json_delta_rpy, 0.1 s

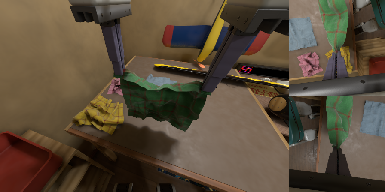R 333 -153 1087, 1 0 -100, 95 -30 1, 3. L 405 73 1086, 0 0 -100, -95 30 0, 3. Base. Head 0 45. Camera 151 0 1231, 71 0 -71, 0 -100 0

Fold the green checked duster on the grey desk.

{"right": {"grip": 0.00}, "left": {"grip": 0.04}}
